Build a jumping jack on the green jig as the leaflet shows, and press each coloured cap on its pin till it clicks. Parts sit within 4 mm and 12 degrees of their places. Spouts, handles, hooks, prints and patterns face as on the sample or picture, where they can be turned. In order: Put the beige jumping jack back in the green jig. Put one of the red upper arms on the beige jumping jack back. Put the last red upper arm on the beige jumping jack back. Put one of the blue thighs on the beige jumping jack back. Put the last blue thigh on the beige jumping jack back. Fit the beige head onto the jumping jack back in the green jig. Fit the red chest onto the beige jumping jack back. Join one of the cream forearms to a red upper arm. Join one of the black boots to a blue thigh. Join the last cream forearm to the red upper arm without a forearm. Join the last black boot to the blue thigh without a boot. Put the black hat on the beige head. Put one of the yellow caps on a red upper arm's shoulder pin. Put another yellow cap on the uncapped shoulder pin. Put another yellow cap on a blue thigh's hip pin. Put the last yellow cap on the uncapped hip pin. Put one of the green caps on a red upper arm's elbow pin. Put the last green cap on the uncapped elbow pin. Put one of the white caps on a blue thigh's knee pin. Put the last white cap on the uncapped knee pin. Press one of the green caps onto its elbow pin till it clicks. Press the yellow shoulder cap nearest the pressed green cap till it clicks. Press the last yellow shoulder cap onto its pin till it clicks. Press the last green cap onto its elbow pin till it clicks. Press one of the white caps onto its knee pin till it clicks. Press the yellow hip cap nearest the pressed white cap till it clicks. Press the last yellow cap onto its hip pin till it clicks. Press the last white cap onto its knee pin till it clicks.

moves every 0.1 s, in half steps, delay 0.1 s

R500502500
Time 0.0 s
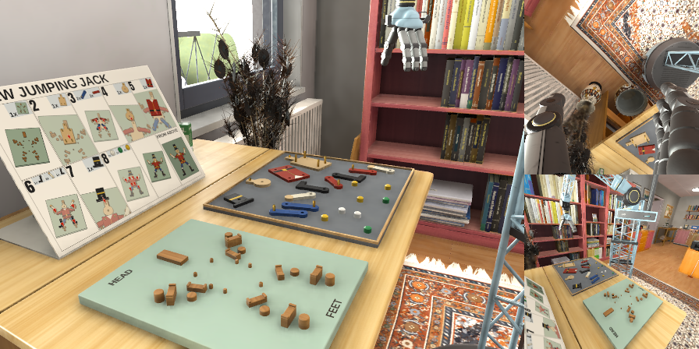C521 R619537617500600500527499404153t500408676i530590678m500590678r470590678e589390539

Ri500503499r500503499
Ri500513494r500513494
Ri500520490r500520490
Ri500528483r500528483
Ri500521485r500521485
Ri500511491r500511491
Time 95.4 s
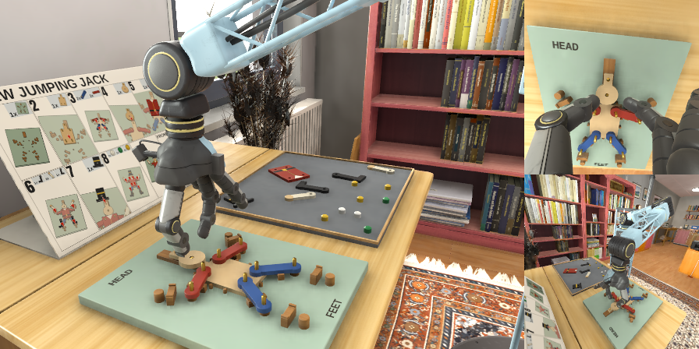C521 R470585411500600501541499591043t500466676i530625657m500532678r470625657e571475374

R540468599500440500500e499432526
R541482601500436500500e494438533
R543494602501436498500e488430551
R543500605501434498500e482404583
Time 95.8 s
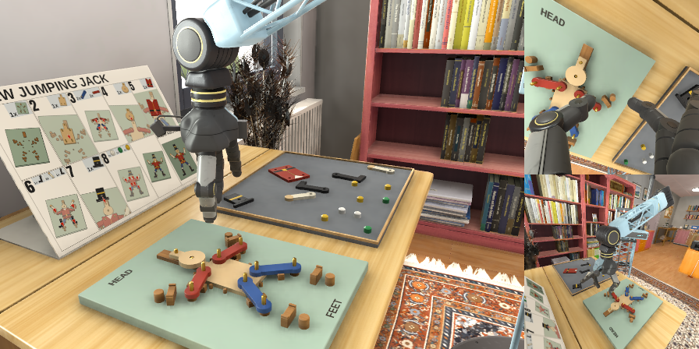C521 R478579430499600500500500600055t500460676i530625657m500538678r470625657e571463379

R544500610501432498500e480384614
R546500611501430498500e484396616
R545500609501430498500e488424600
R544502607501432498500e493444586
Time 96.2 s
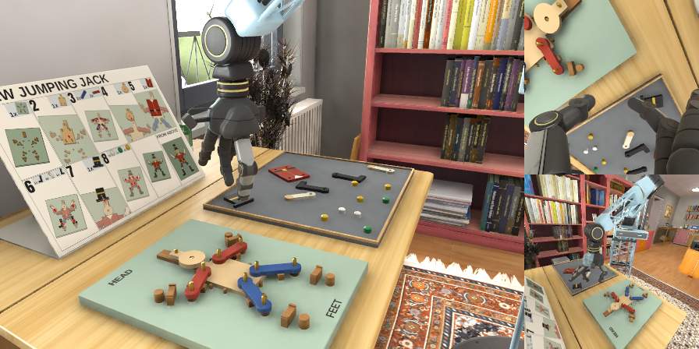C521 R487579452500600500453500588055t500460676i530625657m500538678r470625657e566444399

R544504607500432500500e494452584
R546506611500430500500
R546508614501430498500
R546510614501430498500
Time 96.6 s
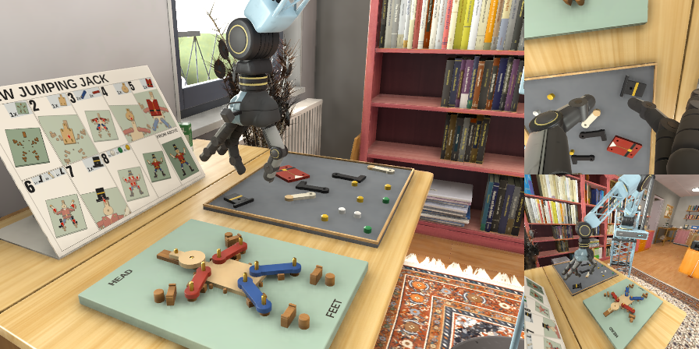C521 R497579474500600500416500555055t500460676i530625657m500538678r470625657e564435418

R546514614500428500500
R548514615500428500500
R549516618500428500500e506478605
R550520619501426498500
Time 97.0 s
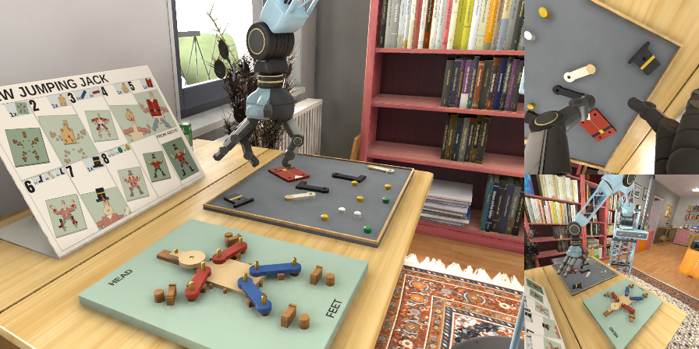C521 R506582498500600500400500507055t500460676i530625657m500538678r470625657e563430440

R546524614501428498500
R543526605500432500500
R534530580500448500500
R523534551500468500500
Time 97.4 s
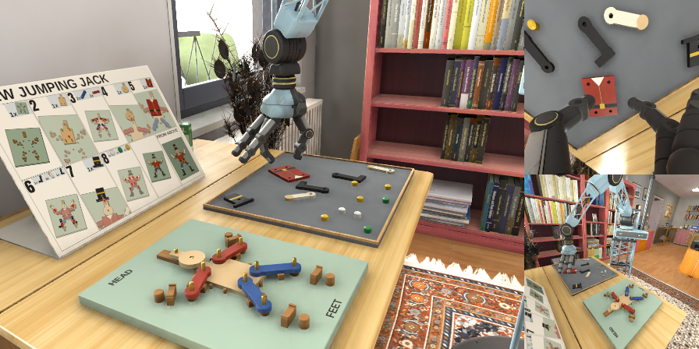C521 R516586520501600500409501458055t500460676i530625657m500538678r470625657e564429463

R508528523500486500500
R503514507
R502504501502500501500
hold
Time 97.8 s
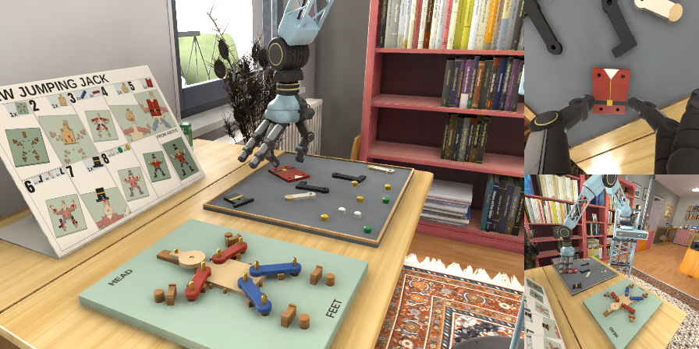C521 R518590525501600499414500449055t500460676i530625657m500538678r470625657e564432472

hold
R500514500
R500528500
R500534500
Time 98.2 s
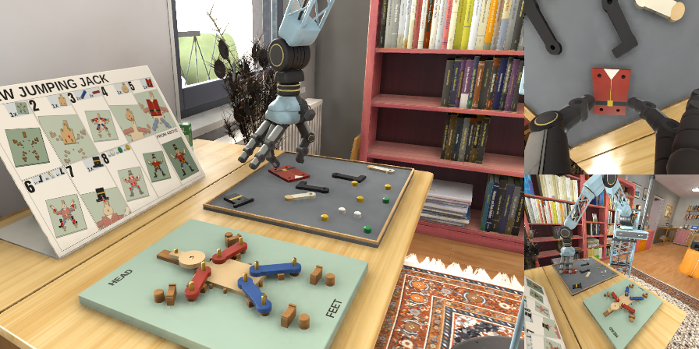C521 R518592525500600500414500450055t500460676i530625657m500538678r470625657e564432472

R497528500
R498516499
hold
hold
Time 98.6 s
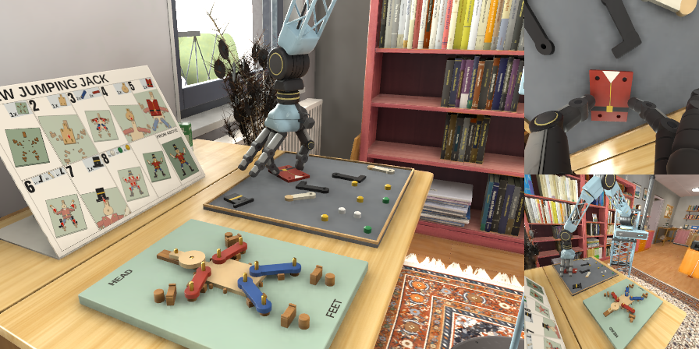C521 R518596525501600500414501450055t500460676i530625657m500538678r470625657e562435474

hold
Rt500504500m500497500
Rt500505500m500495500
Rt500505500
Rt500505500m500495500
Rt500505500m500495500
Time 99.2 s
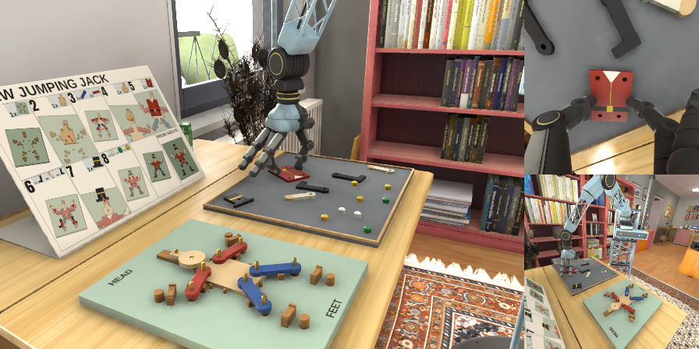C521 R518596524500600500414500450048t500464676i530625657m500535678r470625657e562435473

Rt500505500m500495500
Rt500502499m500497499
Rt500505498i500497502m500492498r500495504
Rt500506498i500492507m500490497r500493506
Rm500490498r500493506
R502498501i500492506r500492506
